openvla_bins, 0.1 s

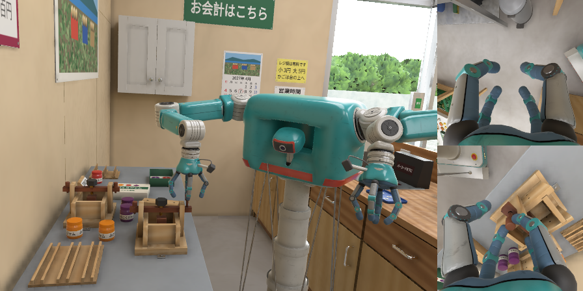R -102 161 1208, -8 98 18, -98 -4 -19, 75, tips 0 -44 123, 13 0 126, 0 45 123, -12 0 126. L 365 169 862, -21 95 -22, -84 -6 54, 44, tips 0 29 123, 29 0 123, 0 -29 123, -29 0 123. Base. Camera 1332, 6 -98 -19

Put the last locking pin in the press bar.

128 130 129 128 128 128 153 128 128 128 128 128 128 128 128 128 128 128 128 128 128 128 128 128 128 90 128 128 128 128 128 128 128 128 128 128 128 128 128 128 128
